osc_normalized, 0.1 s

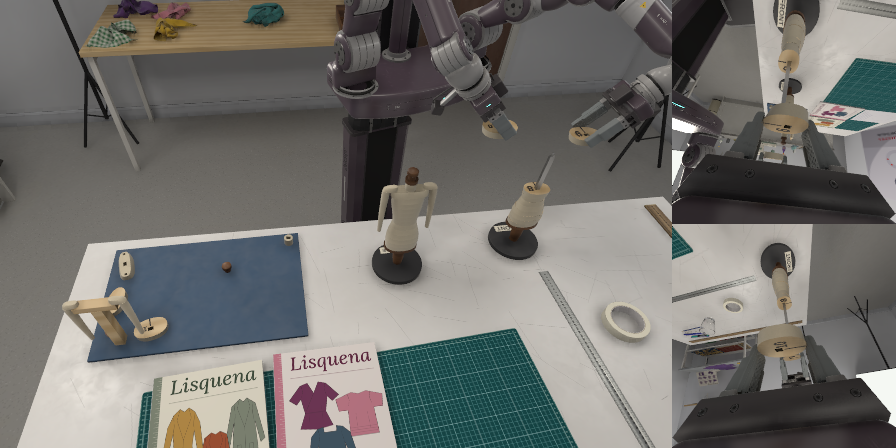R 462 -6 424, 18 65 -74, -97 26 -1, 56. L 515 197 387, -17 -65 -74, 97 -26 0, 53. Base. Camera 1090 -649 975, -63 25 -73, 36 93 1

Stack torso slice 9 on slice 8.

[-0.001, 0.002, 0.000, 0.000, 0.000, 0.000, 0.01, -0.030, -0.084, -0.030, -0.003, 0.003, 0.014, 0.07, 0.000, 0.000, 0.000]
